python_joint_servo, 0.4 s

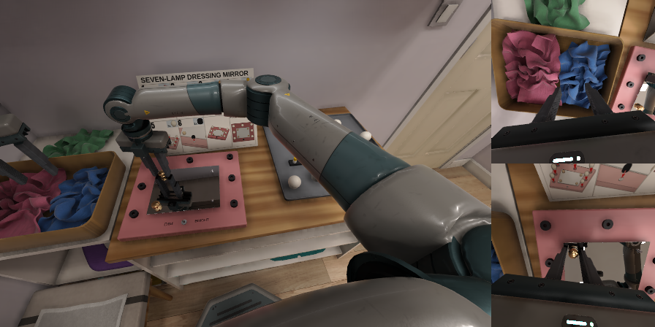R joints 85 0 -89 79 -96 90 -80, 600 119 59, 0 0 -100, -37 -93 0, 33. L joints 83 57 -71 96 87 -104 44, 611 413 155, 0 0 -100, 12 -99 0, 60. Torso joints 646. Base. Head -19 49. Camera 130 -23 568, 62 -21 -76, -33 -95 0
right.servo_j([1.483, 0.001, -1.556, 1.377, -1.667, 1.563, -1.388])
right.gripper.move(0.033)
left.servo_j([1.444, 1.001, -1.231, 1.673, 1.520, -1.808, 0.772])
left.gripper.move(0.060)
torso.move(0.646)
base.move(0.000, 0.000, 0.000)
head.move(-0.331, 0.856)

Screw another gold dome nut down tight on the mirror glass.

right.servo_j([1.500, 0.002, -1.582, 1.375, -1.641, 1.542, -2.349])
